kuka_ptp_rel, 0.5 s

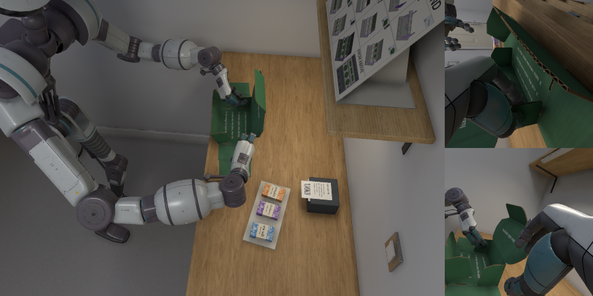R joints 61 25 -45 69 121 -65 -63, 750 12 1028, -14 65 -74, 19 75 63, 59, tips 22 18 153, 30 98 154, 6 98 154. L joints 12 35 2 109 61 -52 -92, 664 363 911, 75 18 -64, -21 98 2, 0, tips 19 -48 152, 33 -65 154, 7 -64 154. Torso joints 547. Base. Camera 916 -831 2220, -16 56 -81, 96 28 0

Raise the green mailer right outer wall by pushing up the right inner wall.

R: PTP_REL {A1 4.27, A2 -4.21, A3 -5.50, A4 -10.60, A5 -8.01, A6 -9.18, A7 -13.66}
L: PTP_REL {A1 0.01, A2 -0.01, A3 -0.01, A4 0.05, A5 -0.07, A6 -0.02, A7 0.06}
